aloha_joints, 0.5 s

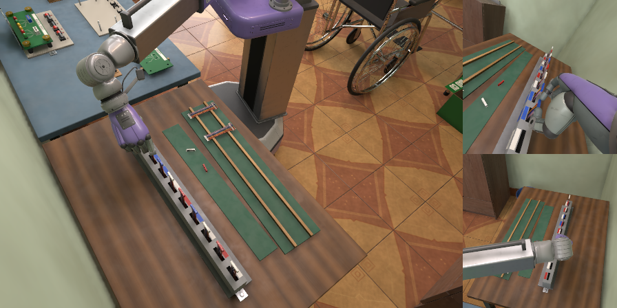R joints -37 89 275 39 -78 -58, 587 573 908, -20 1 -98, -8 100 3, 3, tips 18 31 104, 18 65 105, 7 32 70, -8 29 64, -17 30 57. Torso joints 607. Base. Camera 649 1097 1593, -30 -50 -81, -90 43 7
[-0.653, 1.561, 0.275, 0.680, -1.356, -1.017, 0.03, 0.018, 0.031, 0.104, 0.018, 0.065, 0.105, 0.007, 0.032, 0.070, -0.008, 0.029, 0.064, -0.017, 0.030, 0.057, 0.607, 0.000, 0.000, 0.000]

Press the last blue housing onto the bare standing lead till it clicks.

[-0.653, 1.543, 0.276, 0.682, -1.343, -1.028, 0.01, 0.017, 0.039, 0.100, 0.019, 0.057, 0.101, 0.007, 0.032, 0.070, -0.008, 0.029, 0.063, -0.016, 0.031, 0.057, 0.607, 0.000, 0.000, 0.000]
